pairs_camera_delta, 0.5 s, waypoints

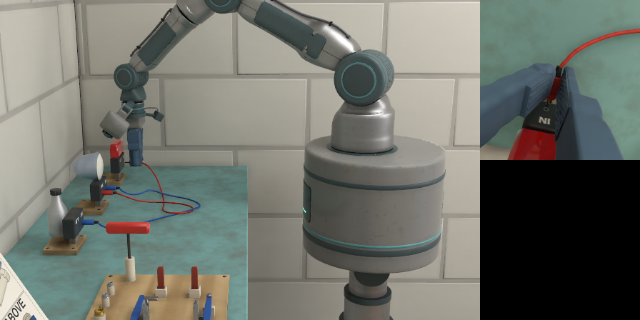R -300 5 1932, 1 97 26, -2 26 -97, 7. Base. Camera 552, 0 -97 -26

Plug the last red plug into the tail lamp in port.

position x=-12 y=+0 z=+0 grip=-7 | base forward=+0 left=+0 turn_left=+0.0
